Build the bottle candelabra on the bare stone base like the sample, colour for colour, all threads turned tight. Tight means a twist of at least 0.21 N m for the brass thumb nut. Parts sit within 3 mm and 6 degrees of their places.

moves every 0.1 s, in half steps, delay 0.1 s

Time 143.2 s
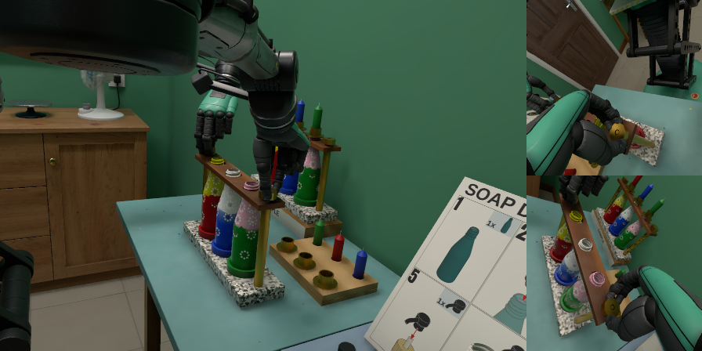C518 R509560408500600500531500595019t510530624i524563624m507565625r490543556l478542551e481496304 L475560466500600500522500598020t516472624i524437626m505437625r490457556l478459551e403502496

R499500502500496500500t516536484i497485494m499482492 L500500500500494500500t501470488i497517494m500513494
R499500502498490500500t509517495i498493498m499492497 L500500500500488500500t500486496i499508498m501506498
R499500502498488500500t499500500i500501500m500501500 L500500500500486500500t501500500i500499500m501500500
R498500500500488500500t499499500 L502500500500486500500t501501500m500499500
R498498500500488500500t500499500i500502500m500502500 L500498500500488500500t501501500i499498500m499499500
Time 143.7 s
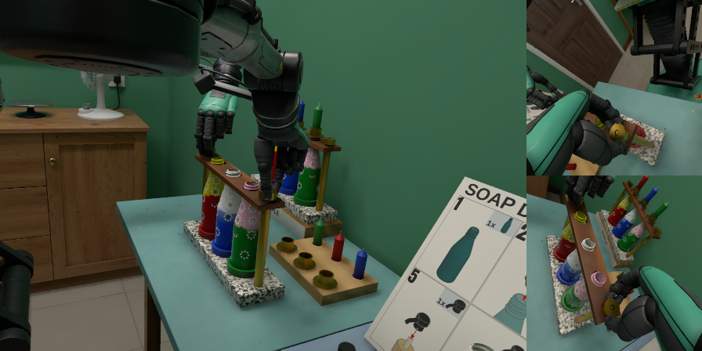C518 R509560409500600500525500597021t510528624i524564625m506565625r490543556l478542551e482497305 L475560466500600500515500599022t515473624i525437626m505436625r490457556l478459551e401502497

R500498500500488500500t501499500i500502500m500502500 L500498500500488500500t501501500i499498500m499498500
R498494500t501497499i500504500m500504500 L500494500t501503500i500497500m500496500
R498490500500496500500t503491499i500509500m500508500r500500503l500499504 L500490500500496500500t500508500i500491499m501491500r500502504l500500503
R500484500t505490500i500507501m500506500r500499504l500499503 L498484500t500506500m501493500r500501504l500501503
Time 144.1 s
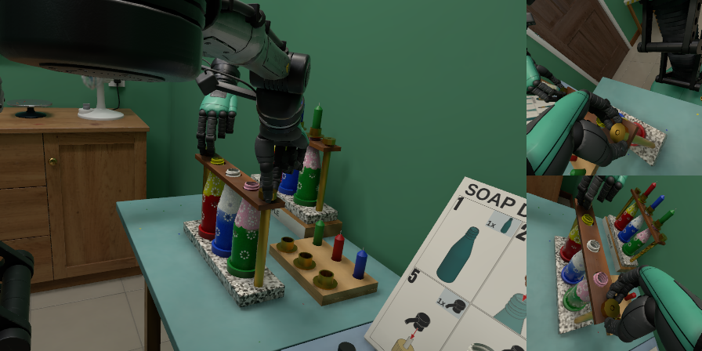C518 R508559409500600500518500598029t510525624i524568625m506569625r490543556l478542551e482497305 L475560466499600500507500600029t516476625i524432626m505433625r490457556l478459551e399502498

R500478500t504495501i499504501m500503500r500498507l501498506 L498478500i500495500m501495500r500502507l501502506
R500474500t502500501r500499504l500500503 L500476500i500499500
R500476498r500501504l500500503 L500476500t499500500r500500504l500500503
R500486498r500500502l500500502 L500484500r500500502l500500502
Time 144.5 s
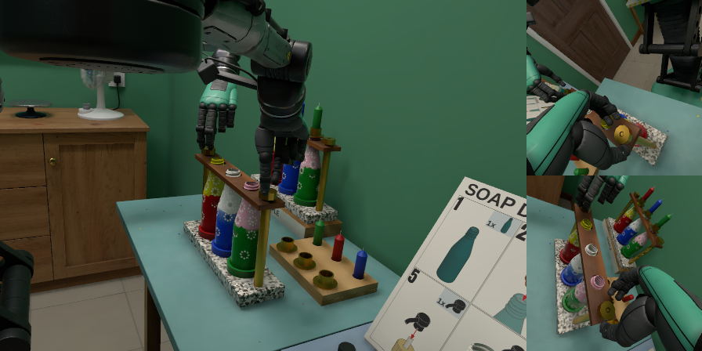C518 R509555409500600500517500599041t514518624i524574626m506574625r490541562l478540556e482496305 L475556466500600500507500600040t516481625i524426626m506426625r490459563l479461557e399501498

Rt501501500r500500502 Lr500500502l500500502
Lt500499500
Rr500499501l501500501
Rr500499501 Lr500500501
Rr500499501
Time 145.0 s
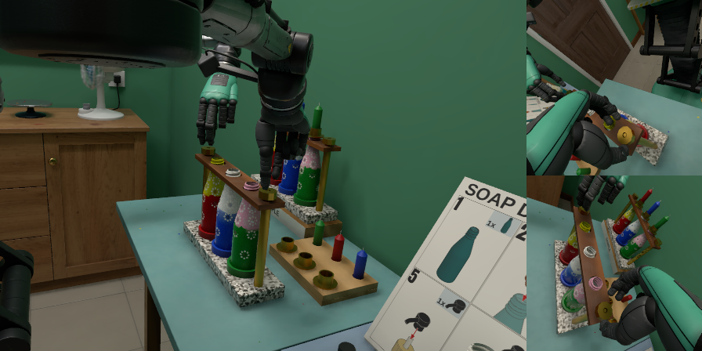C518 R509554409500600500517500599039t515520624i524574626m506574625r490540566l479539559e482496304 L475554466499600500507500600039t515480625i524426625m506426625r490459566l478461559e399500498

Rl500499501
Rr500500501
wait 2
R500492500500494500500 L498496500500492500500
R503482497500486500500 L496490501500484500500
R511476495500478502500 L495484505500474498500e470486514
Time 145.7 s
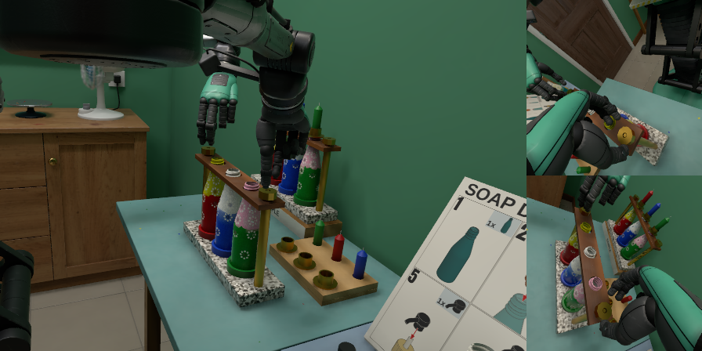C518 R509552408500600500512500599039t515520624i524574626m506574625r490540566l479539560e482496305 L475553467499600500501500600039t515480625i524426625m506426625r490459566l478461559e397500499

R520476491500472502500 L493482506500466498500
R529484491500466500500 L491482506500462500500
R534494487500464500500 L493482506500460500500
R536502487500464500500 L495482505500460500500
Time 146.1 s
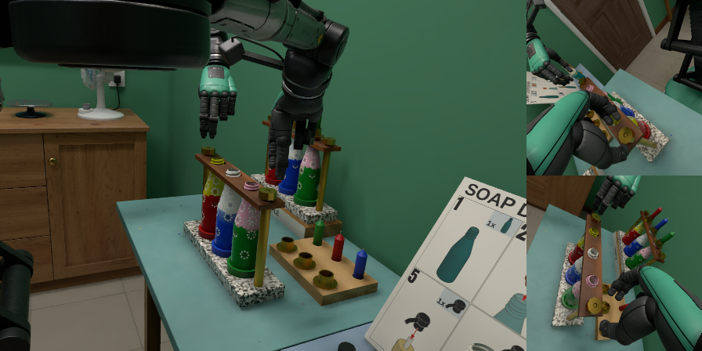C518 R514549406500600500490500599039t515520624i524573626m506574625r490540566l479539560e483497307 L474550468500600500476500597039t515480625i524426625m506426625r490459566l478461559e389498502

R536506487500464500500e511508528 L495482505500460498500
R536508487500462500500e513506536 L493482506500460498500
R536510487500462500500 L493484506500460500500
R534510489500464500500 L493482506500460500500e467486506
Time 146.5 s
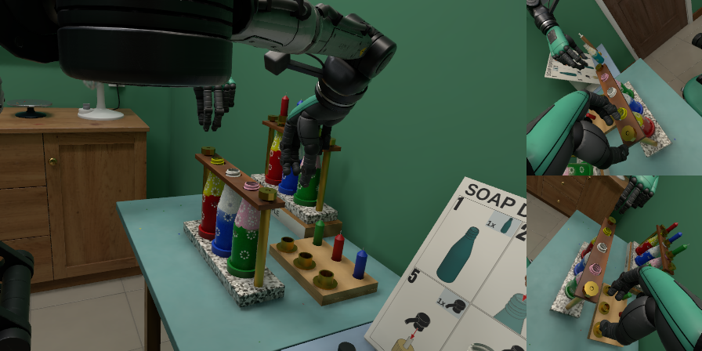C518 R522551404500600500464500593039t515520624i524573626m506574625r490540566l479539560e486499314 L473546469500600500449500586039t515480625i524426625m506426625r490459566l478461559e381496505

R534510487500468500500 L493484506500460500500e462482505
R530508488500474500500 L495482505500460498500
R523506492500482500500 L495482503500462498500
L493484504500462500500
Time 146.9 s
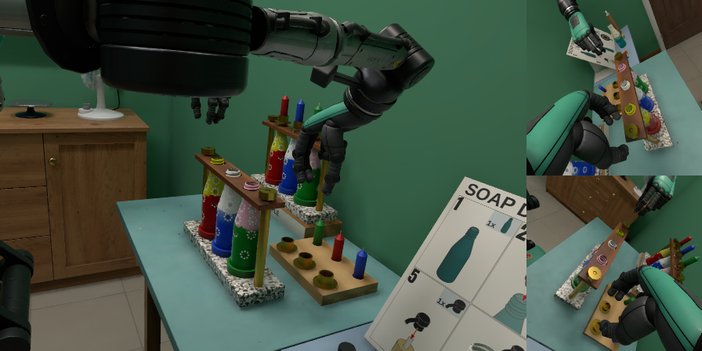C518 R528553401499600500447499585039t515520624i524573626m506574625r490540566l479539560e487501322 L472543470501600500426500568039t515480625i524426625m506426625r490459566l478461559e373493506

R504500499 L493482506500460500500
L493482506500460500500
L493482506500460500500
L493480504500460498500
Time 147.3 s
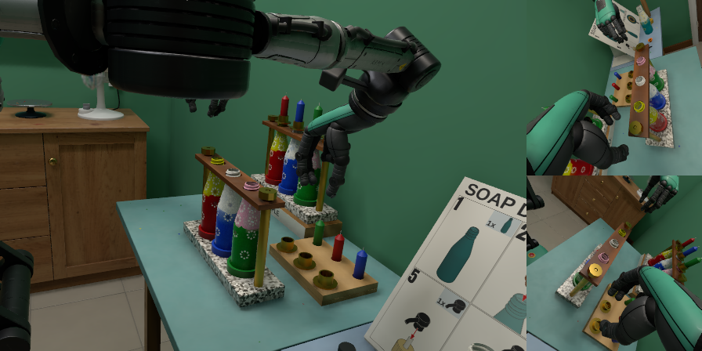C518 R528553401499600500446500584039t515520624i524573626m506574625r490540566l479539560e488501323 L470539472500600500410500544039t515480625i524426625m506426625r490459566l478461559e368491506

L493480506500462498500
L495484505500470500500e491488498
L497488503500480500500e495486497
R500500500500498500500 L498492500500490500500
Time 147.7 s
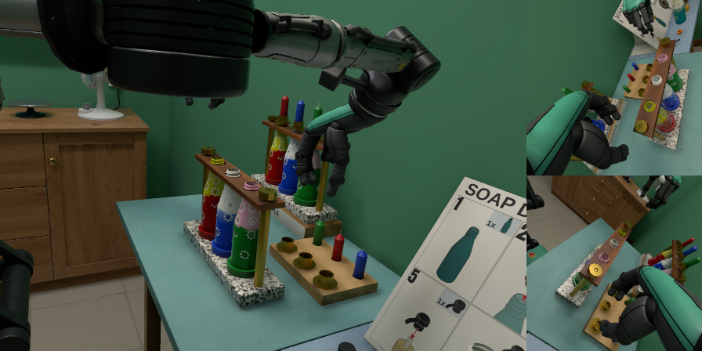C518 R528553401499600500446500584039t515520624i524573626m506574625r490540566l479539560e487501323 L469536473501600501403501523039t515480625i524426625m506426625r490459566l478461559e365489506

hold
hold
hold
hold
hold
